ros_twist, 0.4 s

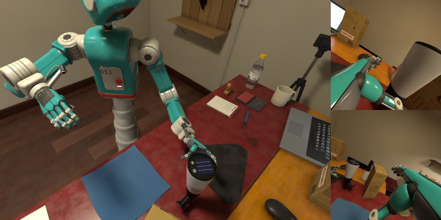R 412 19 343, 1 62 -79, 77 50 40, 63, tips 10 -24 69, 14 87 70, 2 88 71, -8 88 68, -21 83 54. L 405 345 151, 98 -18 -6, -18 -98 0, 63, tips 10 22 72, 14 -82 74, 3 -82 75, -9 -83 73, -20 -79 59. Camera 713 232 666, -73 0 -69, -5 100 4

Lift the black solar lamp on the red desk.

right_twist: {linear: {x: 0.001, y: 0.000, z: -0.001}, angular: {x: 0.00, y: 0.00, z: 0.00}}
right_gripper: {position: 0.063}
right_thumb: {thumb_x: 0.000, thumb_y: 0.000, thumb_z: 0.000}
right_index: {index_x: 0.000, index_y: 0.000, index_z: 0.000}
right_middle: {middle_x: 0.000, middle_y: 0.000, middle_z: 0.000}
right_ring: {ring_x: 0.000, ring_y: 0.000, ring_z: 0.000}
right_little: {little_x: 0.000, little_y: 0.000, little_z: 0.000}
left_twist: {linear: {x: 0.117, y: -0.021, z: 0.000}, angular: {x: 0.00, y: 0.00, z: 0.00}}
left_gripper: {position: 0.063}
left_thumb: {thumb_x: 0.000, thumb_y: 0.002, thumb_z: 0.000}
left_index: {index_x: 0.000, index_y: -0.001, index_z: 0.000}
left_middle: {middle_x: 0.000, middle_y: 0.002, middle_z: 0.000}
left_ring: {ring_x: 0.000, ring_y: 0.003, ring_z: 0.001}
left_little: {little_x: 0.001, little_y: 0.002, little_z: 0.003}
